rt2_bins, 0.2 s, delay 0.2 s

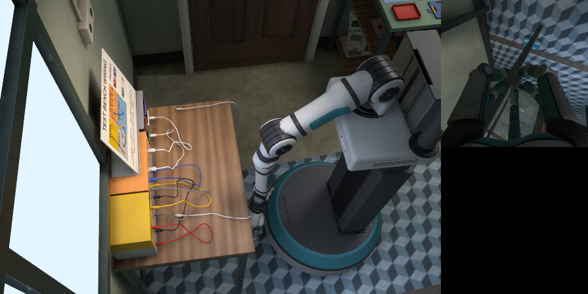R 466 202 551, 32 46 -83, -78 63 5, 34, tips 0 -25 146, 24 -8 147, 15 20 147, -15 20 147, -23 -7 147. Base. Camera 626 781 2360, -5 -49 -87, -99 11 0

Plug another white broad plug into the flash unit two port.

0 128 128 128 128 128 128 224 128 130 128 126 128 128 126 125 128 129 126 128 131 128 128 128 128 128
